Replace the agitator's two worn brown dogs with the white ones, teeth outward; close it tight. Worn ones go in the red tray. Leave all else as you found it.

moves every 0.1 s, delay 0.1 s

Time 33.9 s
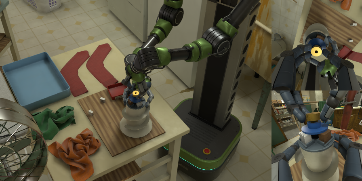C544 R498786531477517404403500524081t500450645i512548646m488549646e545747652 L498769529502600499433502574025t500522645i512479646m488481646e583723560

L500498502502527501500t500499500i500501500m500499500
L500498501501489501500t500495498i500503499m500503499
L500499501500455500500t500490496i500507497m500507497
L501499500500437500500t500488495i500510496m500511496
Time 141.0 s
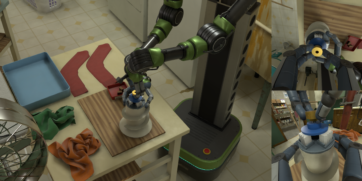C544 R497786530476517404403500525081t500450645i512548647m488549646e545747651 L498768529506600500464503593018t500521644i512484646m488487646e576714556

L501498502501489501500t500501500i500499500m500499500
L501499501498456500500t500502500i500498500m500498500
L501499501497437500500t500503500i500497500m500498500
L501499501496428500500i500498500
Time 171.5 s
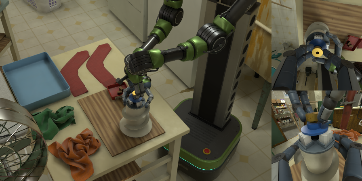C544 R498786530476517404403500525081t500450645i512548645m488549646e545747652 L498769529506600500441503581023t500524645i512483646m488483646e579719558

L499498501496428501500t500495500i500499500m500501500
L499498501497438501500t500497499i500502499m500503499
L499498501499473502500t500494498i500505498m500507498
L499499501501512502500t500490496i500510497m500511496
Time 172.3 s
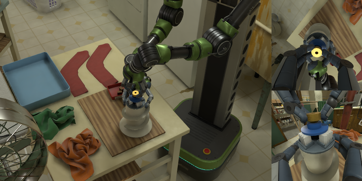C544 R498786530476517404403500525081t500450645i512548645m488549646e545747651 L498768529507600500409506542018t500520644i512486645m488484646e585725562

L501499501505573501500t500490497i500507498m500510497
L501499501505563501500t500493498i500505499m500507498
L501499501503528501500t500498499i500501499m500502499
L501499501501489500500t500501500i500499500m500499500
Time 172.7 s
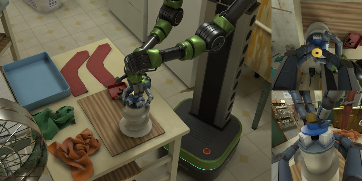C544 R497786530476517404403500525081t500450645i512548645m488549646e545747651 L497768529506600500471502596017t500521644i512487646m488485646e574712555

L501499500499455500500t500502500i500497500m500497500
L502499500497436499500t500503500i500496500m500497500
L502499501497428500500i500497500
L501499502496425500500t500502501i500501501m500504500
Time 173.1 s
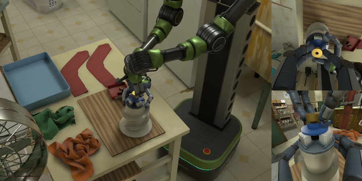C544 R497786530476517404403500524081t500450645i512548645m488549646e545747652 L497768528506600500441504581023t500524645i512485646m488482646e579718557

L500499502496428501500t500497500i500502500m500503499
L500499501497438501500t500498501i500501501m500502500
L500499501499473502500t500491500i500502500m500499500
L500499501501512501500t500498499m500503499
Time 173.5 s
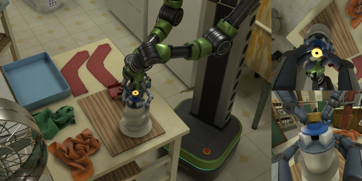C544 R497786530476517404403500524081t500450645i512548645m488549646e545747651 L497769529507600501402507516022t500523645i512484646m488483646e586727565

L501500501502545501500t500495498i500506498m500508498
L501500501503564500500t500493497i500508497m500510497
L501499501504572501500t500492497
L500499501505575501500t500490496i500508497m500509497
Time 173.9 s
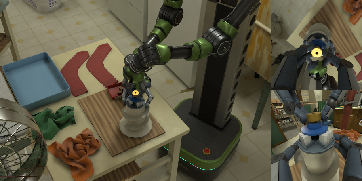C544 R497786530476517404403500524081t500450645i512548645m488549646e545747651 L498769529507600500414506551018t500521645i512486646m488484646e583723561

L501499501506572501500
L501498501505562501500t500492497i500505498m500507498
L501498501503527501500t500497500i500501500m500502500
L501498501500489501500t500501500i500499500m500499500
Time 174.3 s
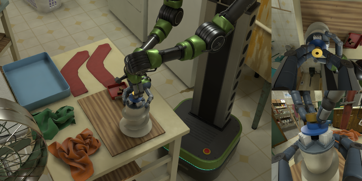C544 R498786530476517404403500524081t500450645i512548645m488549646e545747652 L497769529506600500471502596018t500521644i512487645m488485646e574712555

L502499500498455500500t500502500i500497500m500497500
L502499500497437500500t500503500i500496500m500497500
L501499501497428500500i500497500
L500499501496425501500t500501501i500502501m500504500
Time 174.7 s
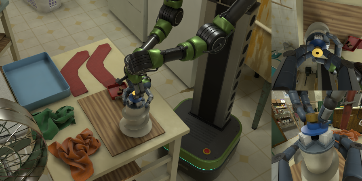C544 R498786530476517404403500525081t500450645i512548645m488549646e545747652 L498769528507600500441504581023t500524645i512484646m488482646e579718558

L500499501496428501500t500498500i500501500m500503499
L500498501497438501500t500493498i500504499m500506498
L500498502499473502500t500488496i500507497m500508497
L500499501501512501500t500489496i500508497m500509497
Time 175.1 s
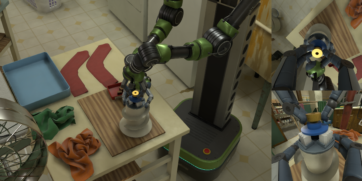C544 R498786530476517404403500525081t500450645i512548645m488549646e545747651 L498769529507600501402507516021t500523645i512485646m488483646e587727565

L500499501502545501500t500494499i500504499m500507498
L500499500503563501500i500504499
L501499500504572501500
L501499501505575502500t500493498i500504499
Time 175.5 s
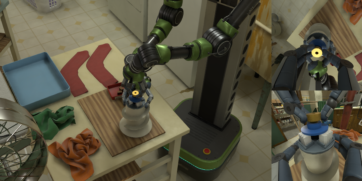C544 R497786530476517404403500525081t500450645i512548645m488549646e545747651 L498769529507600500409506542018t500521644i512487645m488484646e585725562

L501499501505573501500t500492497i500505498m500507497
L501499501505563501500t500493498i500504499m500506498
L501499501503528500500t500498500i500501500m500502500
L502499501501489500500t500501500i500499500m500499500
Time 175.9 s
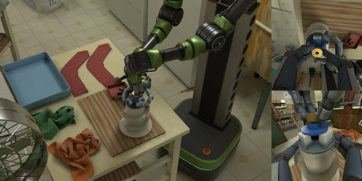C544 R497786530476517404403500525081t500450645i512548645m488549646e545747651 L497769529506600500465502594018t500521644i512487645m488485646e575714556

L502499500498455500500t500502500i500497500m500498500
L502499500497436500500t500503500i500496500m500497500
L502499501497428500500i500497500
L501499502497425500500i500501501m500503500
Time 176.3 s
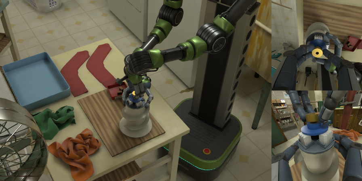C544 R497786530476517404403500525081t500450645i512548645m488549646e545747652 L497769528506600500441504581023t500524645i512485645m488483646e579718558

L500499502497428501500t500496499i500501500m500503499
L500499501497438501500t500491498i500505499m500506498
L499499501498473501500t500494501i500502501m500499501
L500499501500512501500t500499500i500501500m500502500
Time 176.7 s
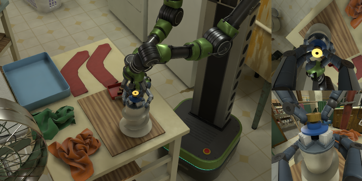C544 R497786530476517404403500525081t500450645i512548645m488549646e545747651 L498769529507600501402506516021t500522644i512485646m488484646e587728565

L501499501502545501500t500496499i500504499m500508498
L501500501504564501500t500496498i500506498m500509497
L501500501505572501500t500495498
L500500501505575501500t500492497i500506498m500507497
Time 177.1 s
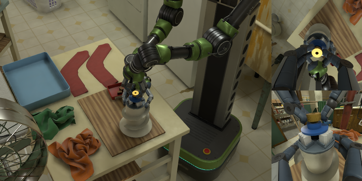C544 R498786530476517404403500525081t500450645i512548645m488549646e545747651 L498769529507600500409506542019t500522645i512486646m488485646e585725562

L501499501505572501500m500507498
L501499501505562501500t500494498i500504499m500505499
L501498501503527501500t500498500i500501500m500501500
L500498501500489501500t500501500i500499500m500498500
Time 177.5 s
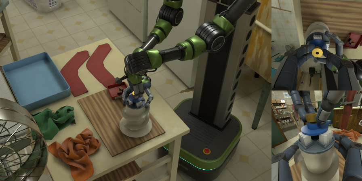C544 R497786530476517404403500525081t500450645i512548645m488549646e545747651 L498769529506600500471502596018t500522645i512487646m488487646e574712555

L500499500498455500500t500503500i500498499m500496500
L501499500496437500500t500504500i500497500m500496500
L501499500496428500500
L501499501496425501500t500497501i500502501m500503501
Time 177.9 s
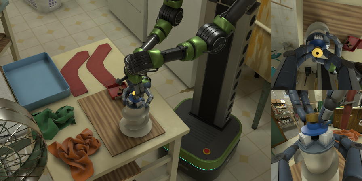C544 R497786530476517404403500525081t500450645i512548645m488549646e545747652 L497769528507600500441504581024t500525645i512484646m488483646e579718557

L500498501496428501500t500489501
L500498501497437501500t500492500i500499500m500501500
L500498501498468501500t500498498i500502498m500503498
L501499500500503501500t500495496i500506497m500507496
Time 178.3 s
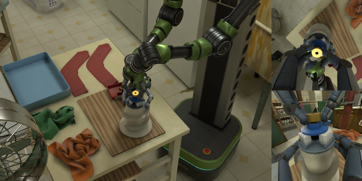C544 R497786530476517404403500525081t500450645i512548645m488549646e545747651 L497769529507600501401506509020t500521646i512484647m488482647e587728566

L501500501502536501500t500493496i500509497m500509496
L501499501503556501500t500495498i500505499m500506498
L500499501504560501500t500494498i500504499m500506498
L500498500504555502500t500493498i500505499m500506499
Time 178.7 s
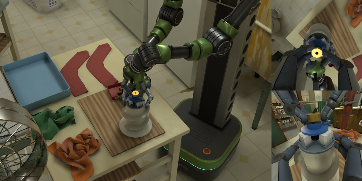C544 R497786530476517404403500525081t500450645i512548645m488549646e545747651 L498769529507600500406506534018t500521644i512487645m488485645e586726563

L500498500503538502500t500491497i500507498m500506498
Lt500490497i500509497m500507498
hold
hold
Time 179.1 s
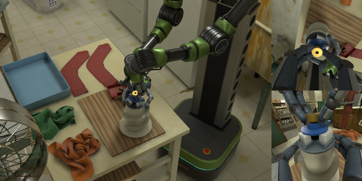C544 R497786530476517404403500525081t500450645i512548645m488549646e545747651 L498769529505600501432503573018t500521644i512486646m488486646e581721559

hold
hold
L500499500500501500500t500488496i500511496m500509497
L500499500500503500500t500483493i500515494m500512495
L500499500501510500500t500482493m500513495
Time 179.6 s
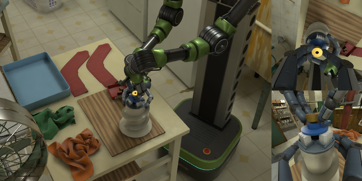C544 R497786530476517405403500525081t500450645i512548645m488549646e545747651 L498769529505600501433503574017t500521644i512486646m488486646e581721559

L500498500501519500500
L501498500502530500500i500515494
L501499500502538500500
L501499500502538501500
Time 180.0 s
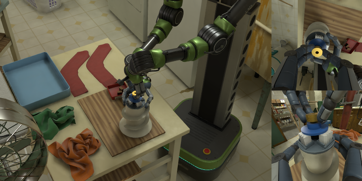C544 R497786530475517405403500525081t500450645i512548645m488549646e545747651 L498769529506600501450502586017t500521644i512487646m488486646e577716556

L501498501502534501500
L502498501502523500500
hold
Li500512495m500515494
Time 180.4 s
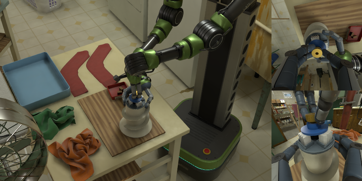C544 R497786530475517405403500525081t500450645i512548645m488548646e545747652 L497769529505600500479501598016t500521644i512489645m488485646e573711554

Ri500480499m500482498 L503498501501503500500
hold
hold
hold
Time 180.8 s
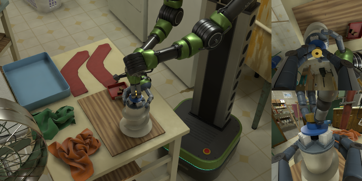C544 R498786530475517405403500525081t500450645i512548645m488548645e545747652 L497769529505600501483500599016t500521644i512489645m488485646e572709554

R501499500500500500500
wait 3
R501499500500500500500
hold
hold
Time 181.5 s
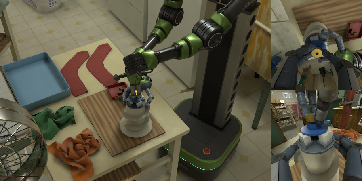C544 R498786530475517405403500526081t500450645i512548645m488548645e545747652 L497769529505600501483500599016t500521644i512489645m488485646e572709554

hold
Rt500525499i500481500 Lt500483494i500510496
R501500501t500512500i500491500m500492500 Lt500492497i500505498m500507497
R500501501500499500500t500499500i500501500m500501500 Lt500501500i500499500m500500501
R500502501t500499500i500502500m500502500 Lt500502500i500498500m500498500
Rt500498500i500503500m500503500 Lt500502500i500497500m500497500
Rt500497500i500504500m500504500 Lt500503500i500497500m500497499
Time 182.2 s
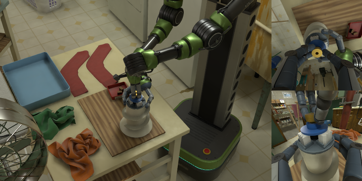C544 R498786530475517405403500525086t500447645i512550645m488550645e545747652 L497769529505600501484500599021t500523644i512487646m488483647e572709554

Rt500495500i500506500m500506500 Lt500505500i500489500m500492499
Rt500495500i500504501m500504501 Lt500505501i500487501m500493500
Rt500499500 Lt500502501i500491501
Rm500500501 Lt500499501
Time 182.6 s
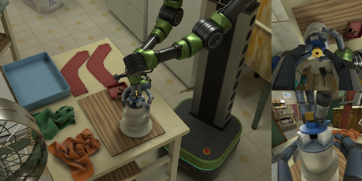C544 R497787530475517405403500525095t500443645i512555646m488555646e545747652 L497769529505600501484500599032t500527645i512478646m488477646e572709554

Lt500500501i500497500m500497500
L502495500t500509500i500490500m500489500
L502487500t500517500i500483500m500482500
R502498503501499500500t500492500i500508500m500509500 L506478500499499504500
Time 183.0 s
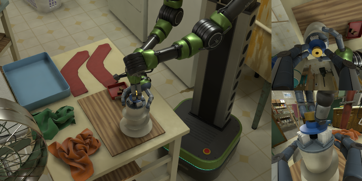C544 R497787530475517405403500525095t500443645i512555646m488555646e545747652 L497768529505600501484500599045t500532646i512469647m488470646e572709554

R503496508t500488500i500513500m500513500 L514472500498497510500
R505494514503500500500i500511500m500511500 L524470500496494516500
R507491521504500499500t500494500 L534473500494492523500
R509489527506500499500 L543477499493490529500
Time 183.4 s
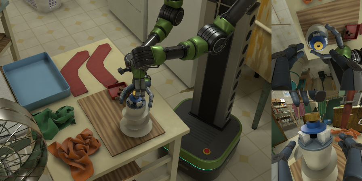C544 R498786533476519405403500524118t500432645i512567647m488568647e546747653 L501760528494600499480500598069t500544646i512458647m488457646e579717556

R509483533508500498500 L549480499491488534500
R511478539512500497500 L554481499489487537500
R512472543515500497500 L552482500488487536500
R513469546517500496500 L544484501489489530500
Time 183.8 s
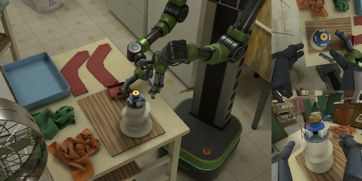C544 R501781543477529407403500524121t500431645i512568647m488568647e553748661 L514754527460591486468500595069t500544646i512458647m488457646e602736564

R512470542516500496500 L532488501491492522500
R509476534513500497500
R505483523509500498500 L508497500
hold
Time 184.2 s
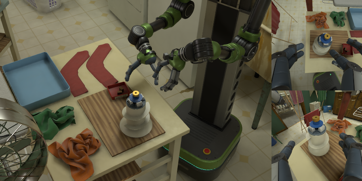C544 R505772556478544413403500524121t500431645i512568647m488568647e560747669 L524750527442578475460500592069t500544646i512458647m488457646e620745576

hold
hold
R502499502
hold
